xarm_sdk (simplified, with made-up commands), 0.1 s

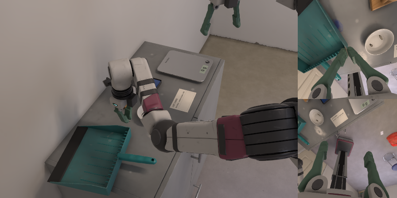R 525 52 1155, 0 0 -100, 0 -100 0, 100. L 504 397 893, 1 0 -100, 63 -78 0, 1. Camera -174 520 1653, 68 -21 -70, -34 -94 -4
right.set_servo_cartesian([525.1, 52.2, 1155.2, -180.0, 0.1, 0.0])
right.set_gripper_position(850)
left.set_servo_cartesian([503.7, 396.8, 892.8, 179.9, -0.4, 38.9])
left.set_gripper_position(11)

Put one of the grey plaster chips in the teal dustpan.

right.set_servo_cartesian([525.0, 52.2, 1155.2, -180.0, 0.0, 0.0])
left.set_servo_cartesian([478.8, 440.6, 891.8, 180.0, -0.1, 45.9])
left.set_gripper_position(0)
